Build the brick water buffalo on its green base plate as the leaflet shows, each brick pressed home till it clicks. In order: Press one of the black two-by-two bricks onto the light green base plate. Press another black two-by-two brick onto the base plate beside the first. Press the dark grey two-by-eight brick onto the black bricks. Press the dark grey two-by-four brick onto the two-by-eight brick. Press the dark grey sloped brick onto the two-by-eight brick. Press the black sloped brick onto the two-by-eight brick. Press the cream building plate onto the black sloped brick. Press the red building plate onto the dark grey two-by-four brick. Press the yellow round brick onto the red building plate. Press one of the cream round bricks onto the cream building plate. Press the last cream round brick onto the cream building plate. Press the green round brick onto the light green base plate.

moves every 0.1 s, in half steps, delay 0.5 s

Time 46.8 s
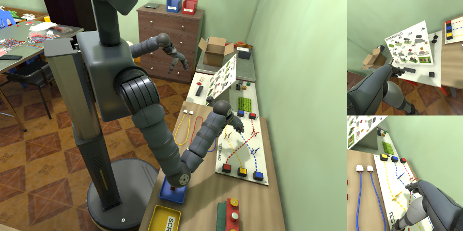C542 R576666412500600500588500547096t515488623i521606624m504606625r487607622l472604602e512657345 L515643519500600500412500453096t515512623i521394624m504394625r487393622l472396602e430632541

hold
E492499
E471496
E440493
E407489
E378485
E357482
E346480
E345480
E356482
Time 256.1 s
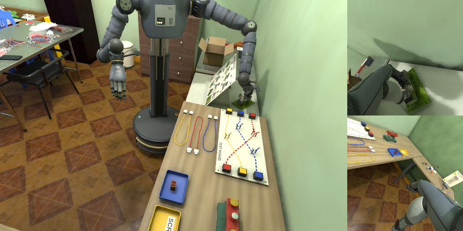C542 R442643456500600500517500402096t515488623i521606624m504606625r487607622l472604602e398635537 L638686517503600509421508440009t514467625i524442627m506444625r490457556l478458551e619584553

Li499495498m500496500r500502506l501502505
Lt501499500i499500499m500499500r500500504l500501503
Li500502500r500501503
Lr500500502l500500502
Li500502500r500500502
Lr500500502
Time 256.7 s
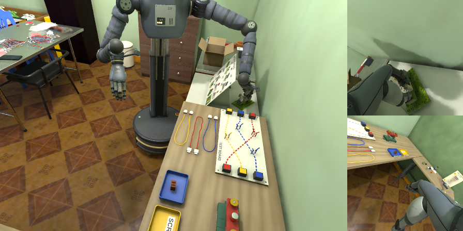C542 R442643456500600500517500402096t515488623i521606624m504606625r487607622l472604602e398635537 L638687517503600509421508440021t514471625i524434626m506436625r490458558l478460553e619584553

Lr500500502l501500502
L500498500
L500488500
L498478500r500501501
L498470500
L500468500t500495499i500503500m500503500
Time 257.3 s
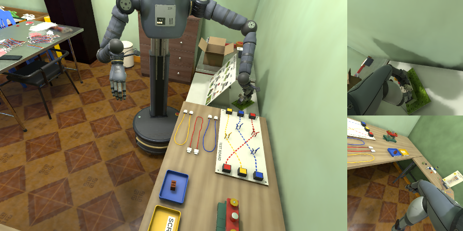C542 R442643456500600500517500402096t515488623i521606624m504606625r487607622l472604602e398635537 L638687517503600509421508440020t515471625i524436625m506435625r490459564l478461558e619584553

L502476502t500494499i500504500m500504500
L504488502t500495500i500504500m500504500
L504496504t500497500i500504500m500504500
L504500504t500497500i500504500m500504500
L504502504t500496500i500505500m500504500
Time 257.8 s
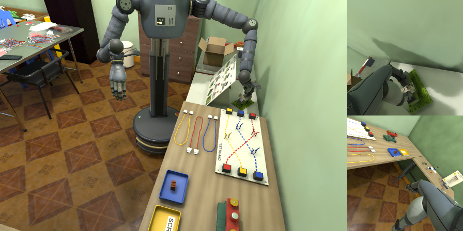C542 R442643456500600500517500402096t515488623i521606624m504606625r487607622l472604602e398635537 L638682517503600509421508440020t515470625i524436625m506435625r490460566l479461559e621582555

L502504502i500505500m500504500
L500506500t500496500i500505500m500504500
L498506500t500496500i500505500m500505500
L500506500t500496500m500505500e497498494
L500506500t500496499i499503499m500502499e497500494
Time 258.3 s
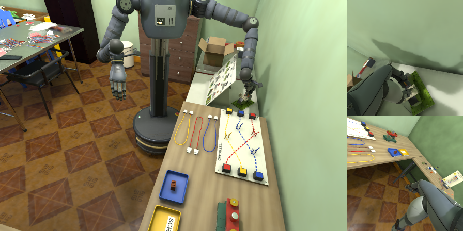C542 R442643456500600500517500402096t515488623i521606624m504606625r487607622l472604602e398635537 L639679518503600509421508440005t515463624i524443625m506443625r490460566l479461559e622580557

L500506500t500490497i498506498m500504498r500500498l500500498e497500492
L498508500r500500497
L498508500t500494498i499504499m500502499r500500497l501500497
L500510500t501496499i500503499r500500497
Lt501494498i499504498m500502499r500500497l500500498
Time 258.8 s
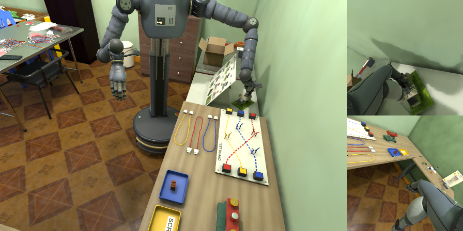C542 R442643456500600500517500402096t515488623i521606624m504606625r487607622l472604602e398634537 L639681518503600509421508440000t515459625i524449626m506449625r490460566l479461559e621580556

L500506500t501492497i499505498m500504498l500499498
L502502502t501491497i498506498r500499498
L504496502
L504488502t501497498i499500499m500499499r500500501
L500482502t501510500i501490501m500489501r500500503l501501503
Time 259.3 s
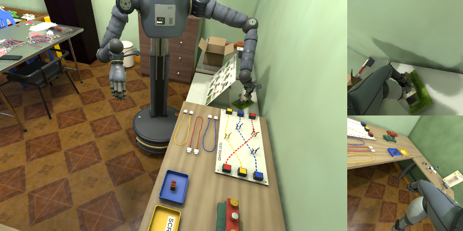C542 R441643456500600500517500402096t515488623i521606624m504606625r487607622l472604602e398634537 L639682518503600509421508439000t515457624i524449625m506449625r490460561l479460555e621581555

L498482500t500519501i501486500m500487501r500500504l500501504
L500484500t500518501i500486501m500485501r500499504l500501504
L500490500i500489499r500500502
L500494500r500500502
Ll500500501
Li500499500
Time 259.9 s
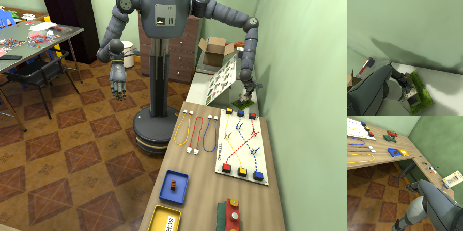C542 R442643456500600500517500402096t515488623i521606624m504606625r487607622l472604602e398634537 L640680518503600509421508440000t515458623i523447626m506446624r490460561l479460555e621579556

hold
L500500500
L500498502
L505492508498502502500
L510486521498506502500
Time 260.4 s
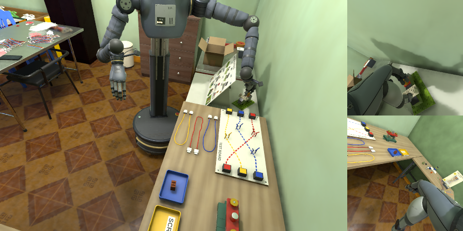C542 R442643456500600500517500402096t515488623i521606624m504606625r487607622l472604602e398634537 L639678518503600509421508440030t515476624i524431625m506431625r490460566l479461560e622578557

L523494548498510504500
L533506571500512504500t500504500i500496500m500496500
L543516588500514504500t500505500i500494500m500494500
L546522596501516506500
L546522598501516506500
L544522596502516504500
L544524596502516502500
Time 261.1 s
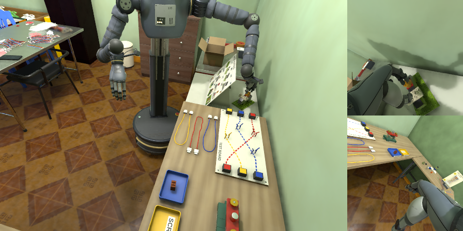C542 R442643456500600500517500402096t515488623i521606624m504606625r487607622l472604602e398634537 L642676523501600508418506443030t515476624i524431625m506431625r490459566l479461560e624576563

L544524598502518502500
L544522598502518502500
L542522598502518502500
L542522596502518502500
L540520596502516502500
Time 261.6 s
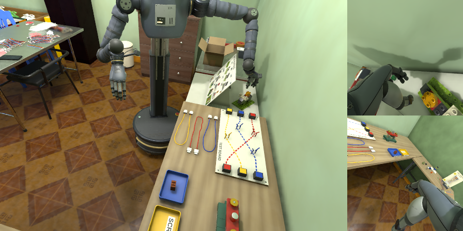C542 R442643456500600500517500402096t515488623i521606624m504606625r487607622l472604602e398634537 L654681547498600510411503455041t515481624i524425625m506425625r490459566l479461560e627573583

L535518587502514502500
L528516574502514502500
L520512554500510502500
L514508537500506500500
L508508521500504500500
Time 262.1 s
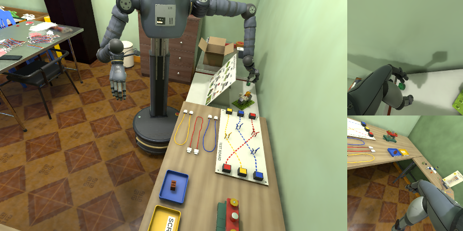C542 R442643456500600500517500402096t515488623i521606624m504606625r487607622l472604602e398634537 L666688576498599512404501472041t515481624i524425625m506425625r490459566l479461560e626569595

L505506512
L501504506
hold
L500500500
hold
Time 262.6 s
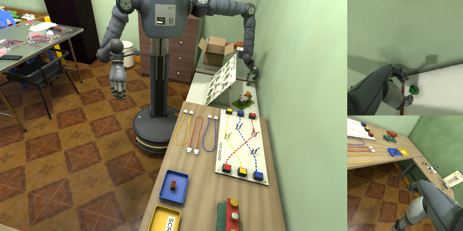C542 R442643456500600500517500402096t515488623i521606624m504606625r487607622l472604602e398634537 L672692591497599514402500481041t515481624i524425625m506425625r490459566l479461560e626569596

L500502500
L498512500
L496526500
L496536500
L496540500e498538476
L496534500e497532486
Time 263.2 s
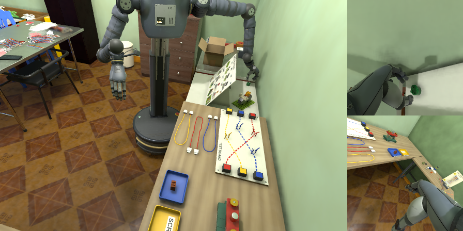C542 R442643456500600500517500402096t515488623i521606624m504606625r487607622l472604602e398634537 L673693593498599514402500482041t515481624i524425625m506425625r490459566l479461560e626570596

L496524502
L500514498
L500508500
L500506500
L500502500
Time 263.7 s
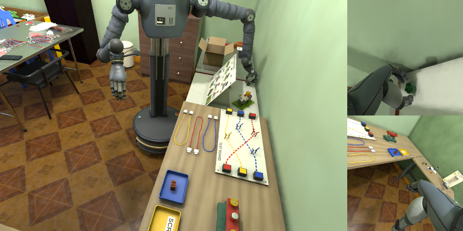C542 R442643456500600500517500402096t515488623i521606624m504606625r487607622l472604602e398634537 L672701593497599514402500482041t515481624i524425625m506425625r490459566l479461560e626576590

hold
hold
hold
L502500502t500494500i500504500m500505500
L504500504t500488500i500511500m500512500
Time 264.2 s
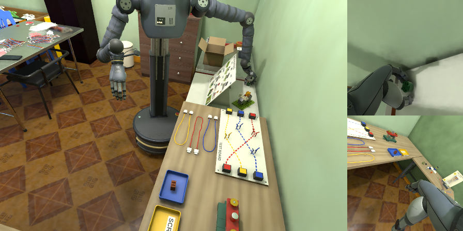C542 R442643456500600500517500402096t515488623i521606624m504606625r487607622l472604602e398634537 L672704593498599513402500482041t515481624i524425625m506425625r490459566l479461560e626580588

Li500512500m500512500
Lt500495500i500505500m500506500
Lt501496499i499501500m500501499
L500500500t501489497i499503499m500503498r500500498l500500498
Lt502483495i499506498m499506497r500500497l501500497
Li499508497m499508497
Lt501484496i499510498m500509497r500500497l501499497
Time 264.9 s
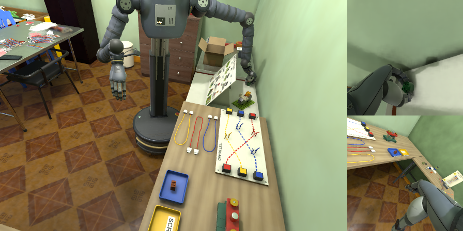C542 R442643456500600500517500402096t515488623i521606624m504606625r487607622l472604602e398634537 L672704593498599514402500482026t515474625i525433626m507434626r490459566l479461560e625580588

Lm500509497r500500497
L500498500i498510498l500500498
L498484496t501483495r500500497l500500498
L493470491500496500500
L481464472498484502500m500508497r499500497l500499498
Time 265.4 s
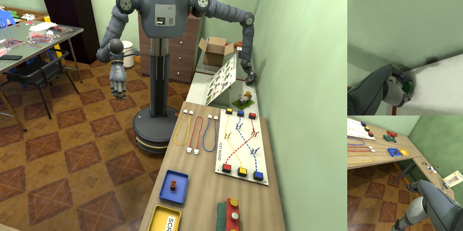C542 R442643456500600500517500402096t515488623i521606624m504606625r487607622l472604602e398634537 L672704593498599513402500482025t515472624i524432625m506434625r490460563l479461557e625580588

L469466453498474504500
L460466442498468504500
L453468438498464502500r500499499l500499498
L449470437498462502500
L449470437500462502500
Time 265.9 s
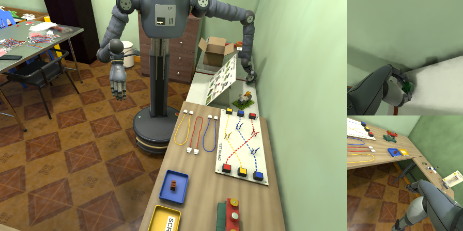C542 R442643456500600500517500402096t515488623i521606624m504606625r487607622l472604602e398634537 L672701593497599514402500481024t515473624i524432626m506434625r491460559l479460554e626577590

L449472437500464502500r500499499
L449476437502464500500
L449476437502462500500
L449478435502462500500r500498499
L449480435502462500500
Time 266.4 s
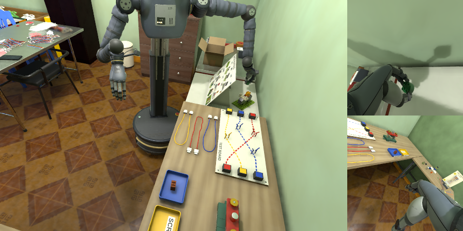C542 R442643456500600500517500402096t515488623i521606624m504606625r487607622l472604602e398634537 L659691576491599510414497450024t515473624i524433626m506434625r490459557l478458551e626571592

L447482433502464500500
L447482431502464500500
L448482429502464500500
L448482427502462500500
L448484427500462500500
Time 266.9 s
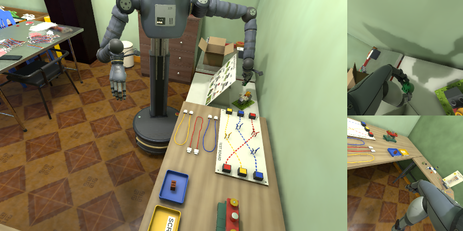C542 R442643456500600500517500402096t515488623i521606624m504606625r487607622l472604602e398634537 L646684559489599507436498423024t515473624i524433626m506434625r490457556l478458551e627574585

L448486427500464500500
L451488431500468500500
L462496444498474500500
L476510460498482500500
L492540481500490500500
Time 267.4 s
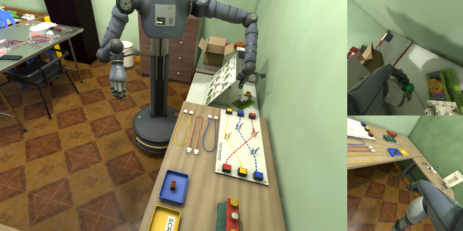C542 R442643456500600500517500402096t515488623i521606624m504606625r487607622l472604602e398634537 L633680542487599505462500407024t515473624i524432626m506434625r490456556l478458551e626579574

L503566494
L510578499
L510574501
L508558501
L504540500
